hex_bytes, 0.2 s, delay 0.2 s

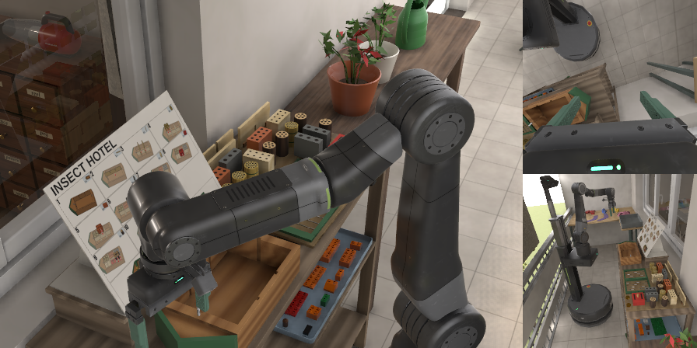R -134 815 762, 0 100 0, -67 0 -74, 110. Base. Camera 1995, 0 58 82, 100 0 0

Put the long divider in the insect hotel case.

7FF7E97F97F9800800000874656858
